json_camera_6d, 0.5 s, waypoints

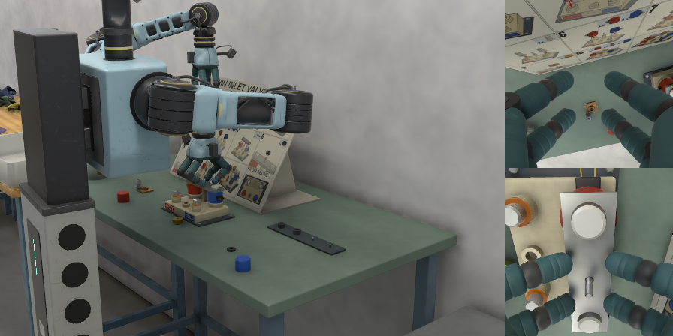R -122 50 1752, 0 97 26, 79 -16 60, 21, tips 19 -18 108, 19 19 108, -19 19 108, -19 -18 108. L -131 -206 1938, 1 96 27, 35 25 -90, 24, tips 19 20 131, 19 -20 131, -19 -19 131, -19 19 131. Base. Camera 1354, -1 -96 -27
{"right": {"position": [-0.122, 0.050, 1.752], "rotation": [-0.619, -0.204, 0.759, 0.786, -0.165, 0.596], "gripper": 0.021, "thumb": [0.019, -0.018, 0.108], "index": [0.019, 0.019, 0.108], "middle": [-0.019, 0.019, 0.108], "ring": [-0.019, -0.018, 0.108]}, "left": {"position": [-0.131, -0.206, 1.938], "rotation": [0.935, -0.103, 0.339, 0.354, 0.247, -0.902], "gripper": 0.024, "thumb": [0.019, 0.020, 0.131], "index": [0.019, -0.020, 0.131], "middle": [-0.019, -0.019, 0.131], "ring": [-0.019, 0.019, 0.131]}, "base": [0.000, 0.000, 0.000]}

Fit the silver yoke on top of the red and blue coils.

{"right": {"position": [-0.122, 0.050, 1.752], "rotation": [-0.617, -0.208, 0.759, 0.787, -0.160, 0.595], "gripper": 0.034, "thumb": [0.019, -0.026, 0.110], "index": [0.019, 0.026, 0.109], "middle": [-0.019, 0.025, 0.109], "ring": [-0.019, -0.026, 0.110]}, "left": {"position": [-0.130, -0.206, 1.937], "rotation": [0.935, -0.096, 0.341, 0.354, 0.253, -0.900], "gripper": 0.024, "thumb": [0.019, 0.020, 0.132], "index": [0.019, -0.019, 0.131], "middle": [-0.019, -0.019, 0.131], "ring": [-0.019, 0.019, 0.131]}, "base": [0.000, 0.000, 0.000]}
